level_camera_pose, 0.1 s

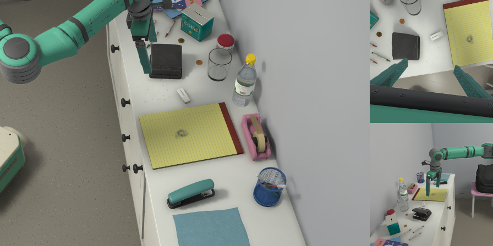R -7 1361 1296, 20 98 -2, -9 0 -100, 128. Camera 1539, 6 80 60, 100 -8 0
R498840574520598498491500400128

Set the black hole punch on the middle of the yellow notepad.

R502843588522597500497500400128
